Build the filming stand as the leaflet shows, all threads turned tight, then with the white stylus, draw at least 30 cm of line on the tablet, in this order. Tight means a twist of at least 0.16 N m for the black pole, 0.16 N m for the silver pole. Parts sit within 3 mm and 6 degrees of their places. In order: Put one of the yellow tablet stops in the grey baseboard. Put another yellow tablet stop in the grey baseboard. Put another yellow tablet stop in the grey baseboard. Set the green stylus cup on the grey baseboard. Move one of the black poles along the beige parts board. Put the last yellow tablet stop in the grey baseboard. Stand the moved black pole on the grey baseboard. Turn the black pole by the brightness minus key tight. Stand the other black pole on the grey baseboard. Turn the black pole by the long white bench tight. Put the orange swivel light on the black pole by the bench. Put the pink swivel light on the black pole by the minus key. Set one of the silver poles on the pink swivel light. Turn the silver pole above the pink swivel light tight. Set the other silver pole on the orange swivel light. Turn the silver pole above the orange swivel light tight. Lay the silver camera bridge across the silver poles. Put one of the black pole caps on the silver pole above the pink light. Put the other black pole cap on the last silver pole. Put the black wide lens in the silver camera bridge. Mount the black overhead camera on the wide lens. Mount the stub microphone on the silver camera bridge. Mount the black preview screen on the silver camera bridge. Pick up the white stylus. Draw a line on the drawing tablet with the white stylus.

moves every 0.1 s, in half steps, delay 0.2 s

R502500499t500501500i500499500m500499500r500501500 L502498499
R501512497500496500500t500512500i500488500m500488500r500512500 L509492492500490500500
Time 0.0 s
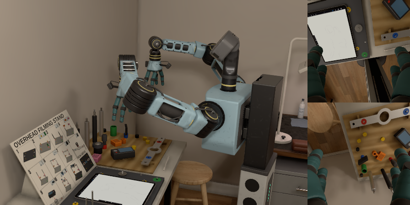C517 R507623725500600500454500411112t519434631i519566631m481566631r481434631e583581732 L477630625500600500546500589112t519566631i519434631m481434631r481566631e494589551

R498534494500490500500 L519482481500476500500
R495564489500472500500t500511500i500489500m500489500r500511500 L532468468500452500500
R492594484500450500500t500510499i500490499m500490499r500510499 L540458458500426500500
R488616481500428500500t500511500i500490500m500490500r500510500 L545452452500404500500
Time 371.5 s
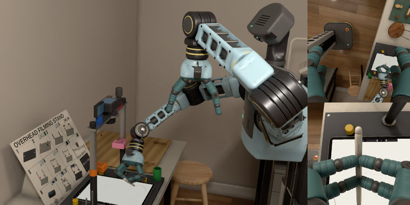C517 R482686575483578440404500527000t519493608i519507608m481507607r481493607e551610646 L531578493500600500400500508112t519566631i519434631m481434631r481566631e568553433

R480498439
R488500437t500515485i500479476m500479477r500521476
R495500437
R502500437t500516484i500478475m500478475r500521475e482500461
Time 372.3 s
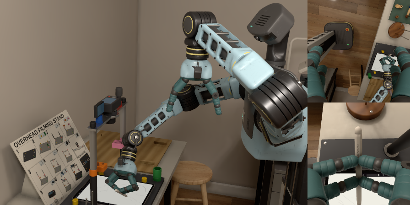C517 R477686554483578440404500527000t519493608i519507608m481507608r481493608e542611630 L532578493500600500400500508112t519566631i519434631m481434631r481566631e568553433

R558500501t500517482i500477472m500477472r500523472
R557500526
R550500542t500517481i500477470m500477471r500523470
R541500552
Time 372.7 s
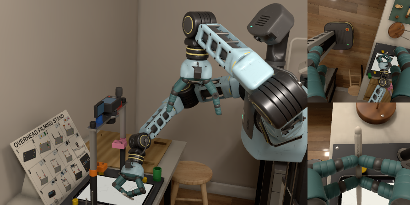C517 R485686550482578440404499528000t519493608i519507608m481507608r481493607e542608632 L532578493500600500400500508112t519566631i519434631m481434631r481566631e568553433

R532500558
R524500563
R518500565
R510500567
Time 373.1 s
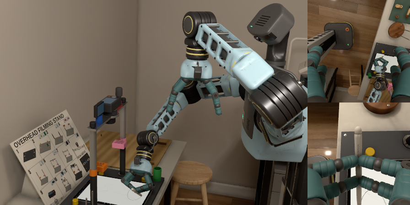C517 R492686559482578440404499528000t519493608i519507608m481507608r481493607e546606641 L532578493500600500400500508112t519566631i519434631m481434631r481566631e568553433

R501500565
R489502564
R474500557
R462500536
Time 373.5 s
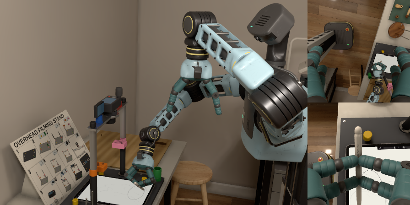C517 R493686569482578440404500528000t519493608i519507608m481507607r481493607e551606648 L532578493500600500400500508112t519566631i519434631m481434631r481566631e568553433

R450500511
R449500483
R455500462
R463500450
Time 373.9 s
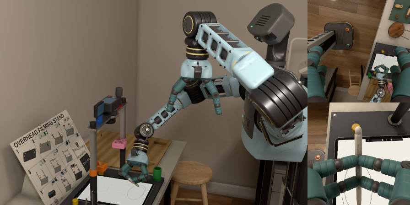C517 R486686575483578440404500528000t519493608i519507608m481507607r481493607e552608649 L532578493500600500400500508112t519566631i519434631m481434631r481566631e568553433

R472500445
R481500444e472504452
R488500444
R493498452
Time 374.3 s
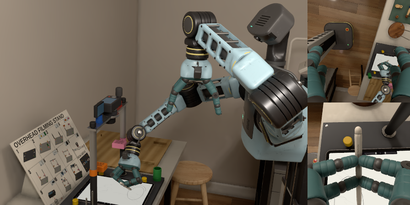C517 R479686567483578440404500527000t519493608i519507608m481507607r481493607e547610640 L532578493500600500400500508112t519566631i519434631m481434631r481566631e568553433

R499498461
R501490476
R502484489
R503484498
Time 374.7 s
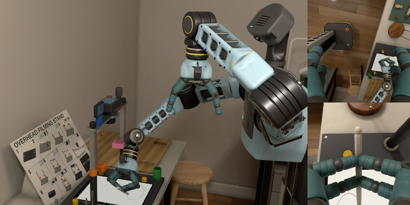C517 R478686559483578440404500527000t519493608i519507608m481507607r481493607e543610634 L531578493500600500400500508112t519566631i519434631m481434631r481566631e568553433

hold
hold
hold
hold
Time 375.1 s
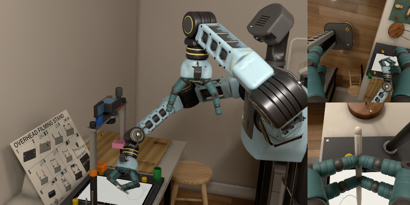C517 R478684558482578439404500528000t519493608i519507608m481507607r481493607e543609634 L532578493500600500400500508112t519566631i519434631m481434631r481566631e568553433

R506482510
R512468523502500499500
R527462557506500498500
R542470587512498497500
R557482615518498495500
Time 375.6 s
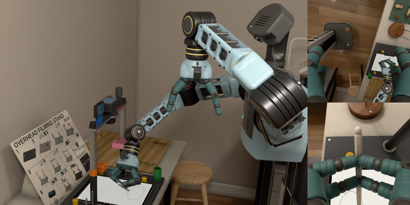C517 R479681560482578440404500528000t519493608i519507608m481507607r481493607e543607636 L531578493500600500400500508112t519566631i519434631m481434631r481566631e568553433

R563492628522498493500
R567500635523498492500e553460573
R567506635525496491500
R567512635528496492500
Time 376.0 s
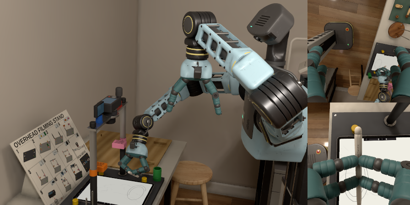C517 R488678580485584448404499527000t519493608i519507608m481507607r481493607e550600649 L532578493500600500400500508112t519566631i519434631m481434631r481566631e568553433

R567516635528496492500
R567520635528496492500
R567524635528498492500
R567528635528498492500e558490534
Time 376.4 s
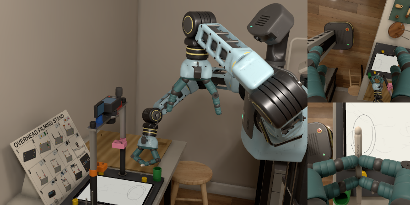C517 R500680603489592462403499525000t519493608i519507608m481507607r481493607e562594661 L531578493500600500400500508112t519566631i519434631m481434631r481566631e568553433

R566530633528498492500e557492530
R566534633528496492500e551494524
R565540632529496493500
R564548630529498493500
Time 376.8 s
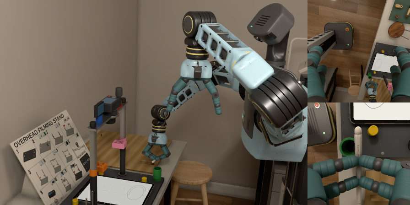C517 R512685627494597477403500524000t519493608i519507608m481507607r481493607e573593668 L532578493500600500400500508112t519566631i519434631m481434631r481566631e568553433

R561556625529498493500
R554566610525498494500
R545574592520498494500
R530572559
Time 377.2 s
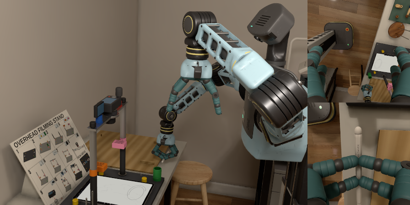C517 R523694649498600492403500522000t519493608i519507608m481507607r481493607e582593671 L532578493500600500400500508112t519566631i519434631m481434631r481566631e568553433

R517564530
R505540508
R503518501503500501500
hold
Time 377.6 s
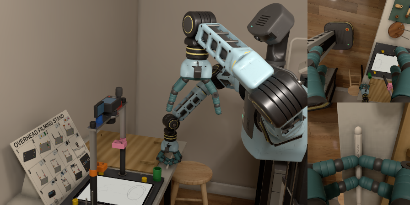C517 R528706659500600499402501522000t519493608i519507608m481507607r481493607e581596670 L531578493500600500400500508112t519566631i519434631m481434631r481566631e568553433

hold
hold
R500502500t500514486i500480478m500480479r500520478
Rt500505496i500492494m500492494r500508494
Rt500499500i500501500m500501500r500499500
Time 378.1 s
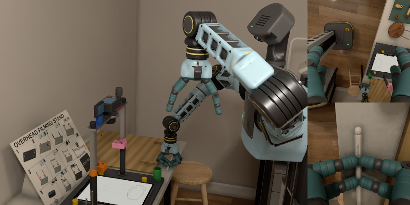C517 R528708659500600500402500522000t519493607i519507608m481507607r481493607e580597670 L532578493500600500400500508112t519566631i519434631m481434631r481566631e568553433

Rt500497500i500503500m500503500r500497500
R502502499t500495500i500505500m500505500r500495500
R502496499t500483501i500518501m500518501r500483501
R502476499t500481501i500520501m500520501r500480501
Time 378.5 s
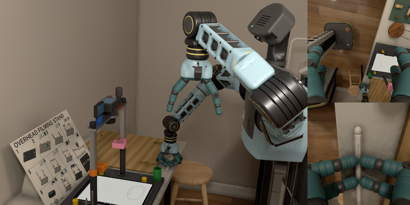C517 R528707659500600500402500522002t519491607i519509607m481509607r481491607e580597670 L532578493500600500400500508112t519566631i519434631m481434631r481566631e568553433

R503450498t500488501i500514501m500514501r500486501
R509418492t500497501i500505501m500505501r500495501
R515392486m500500501
R519380481r500500501
